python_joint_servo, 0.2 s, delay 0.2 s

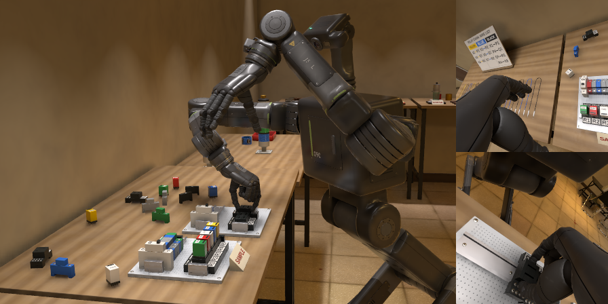R joints 100 39 -100 115 126 -71 -78, 308 -79 54, 0 0 -100, -81 58 0, 16, tips 15 23 124, 15 65 125, 7 44 63, -10 42 56, -22 42 51. L joints 104 45 -50 103 73 -111 48, 486 233 338, 0 0 -100, -100 0 0, 96, tips 15 12 123, 21 -106 124, 4 -106 125, -13 -107 122, -28 -104 102. Torso joints 223. Base. Camera 901 1178 502, -39 -90 -20, -92 40 -3
right.servo_j([1.741, 0.683, -1.742, 2.009, 2.195, -1.233, -1.355])
right.gripper.move(0.016)
right.move_thumb(0.015, 0.023, 0.124)
right.move_index(0.015, 0.065, 0.125)
right.move_middle(0.007, 0.044, 0.063)
right.move_ring(-0.010, 0.042, 0.056)
right.move_little(-0.022, 0.042, 0.051)
left.servo_j([1.823, 0.785, -0.877, 1.794, 1.282, -1.945, 0.833])
left.gripper.move(0.096)
left.move_thumb(0.015, 0.012, 0.123)
left.move_index(0.021, -0.106, 0.124)
left.move_middle(0.004, -0.106, 0.125)
left.move_ring(-0.013, -0.107, 0.122)
left.move_little(-0.028, -0.104, 0.102)
torso.move(0.223)
base.move(0.000, 0.000, 0.000)

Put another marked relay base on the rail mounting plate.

right.servo_j([1.695, 0.673, -1.759, 1.989, 2.152, -1.209, -1.374])
right.gripper.move(0.001)
right.move_thumb(0.016, 0.038, 0.121)
right.move_index(0.017, 0.052, 0.121)
right.move_ring(-0.011, 0.042, 0.056)
right.move_little(-0.021, 0.041, 0.052)
left.servo_j([1.823, 0.784, -0.878, 1.792, 1.281, -1.944, 0.832])
